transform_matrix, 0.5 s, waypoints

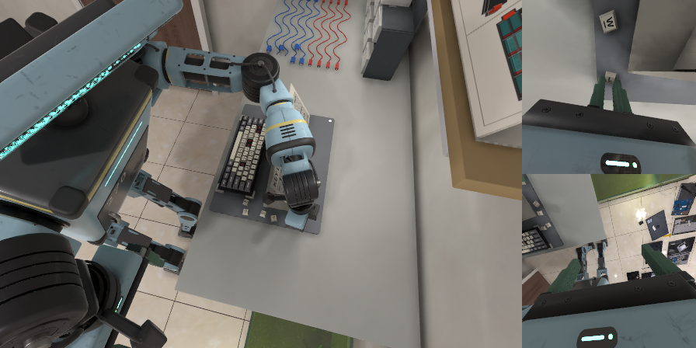R 344 -262 335, 0 0 -100, 0 -100 0, 110. L 579 27 26, 15 -2 -99, 17 99 0, 15. Base. Camera 530 -233 770, -12 46 -88, 97 24 -1
right matrix: 1.000 0.000 0.003 0.344 0.000 -1.000 0.000 -0.262 0.003 0.000 -1.000 0.335; gripper: 0.110
left matrix: -0.974 0.170 0.150 0.579 0.168 0.985 -0.023 0.027 -0.152 0.003 -0.988 0.026; gripper: 0.015
base: 0.000 0.000 0.000

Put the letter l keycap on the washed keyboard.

left matrix: -0.937 -0.321 0.138 0.562 -0.318 0.947 0.045 0.036 -0.146 -0.002 -0.989 0.102; gripper: 0.009
